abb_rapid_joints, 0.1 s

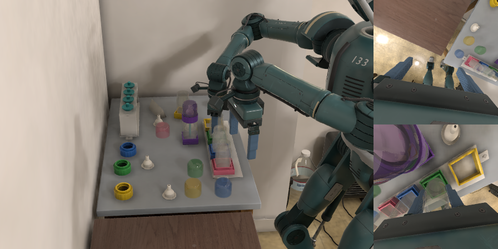R joints 72 68 -91 113 -103 77 -102, 392 -306 62, 0 0 -100, -51 -86 0, 50. L joints 103 34 -87 90 -79 100 -122, 486 145 291, 0 0 -100, 0 -100 0, 110. Torso joints 408. Base. Camera 910 1116 962, -24 -83 -51, -96 28 0
T_ROB_R: MoveAbsJ [72.2,67.6,-90.6,113.5,-103.3,77.1,-102.1], vmax, fine, tool0;
T_ROB_R: g_MoveTo 50.0;
T_ROB_L: MoveAbsJ [102.8,33.5,-86.9,90.2,-79.2,100.0,-122.1], vmax, fine, tool0;
T_ROB_L: g_MoveTo 110.0;
Set_torso [407.6];
Set_base [0.0,0.0,0.0];

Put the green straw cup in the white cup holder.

T_ROB_R: MoveAbsJ [72.1,67.6,-90.7,113.7,-103.5,76.9,-101.9], vmax, fine, tool0;
T_ROB_R: g_MoveTo 70.0;
Set_base [-0.3,-0.1,0.0];
